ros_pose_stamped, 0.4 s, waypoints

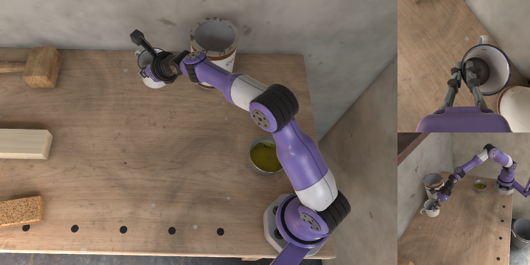R 548 3 109, 68 7 -73, 20 -97 10, 6. Camera 80 266 799, 30 -31 -90, -69 -72 2
pose: {position: {x: 0.5475, y: 0.0032, z: 0.1088}, orientation: {x: 0.923, y: 0.112, z: 0.367, w: 0.009}}
gripper: {position: 0.0064}

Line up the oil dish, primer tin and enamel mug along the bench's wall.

pose: {position: {x: 0.5724, y: -0.0415, z: 0.1063}, orientation: {x: 0.926, y: 0.077, z: 0.368, w: 0.028}}
gripper: {position: 0.0004}
